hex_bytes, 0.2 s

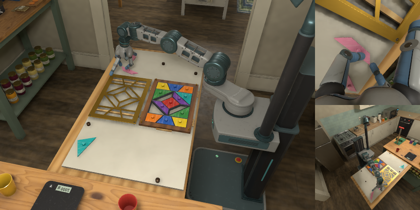R -214 1001 1387, -12 99 8, -83 -15 53, 25, tips 0 -22 158, 124 0 138, 0 22 158, -124 0 138. Base. Camera 1894, 0 70 72, 100 0 0

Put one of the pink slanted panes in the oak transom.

7FE7A47F1800800800D72800800800800800800800800800800800800800800800
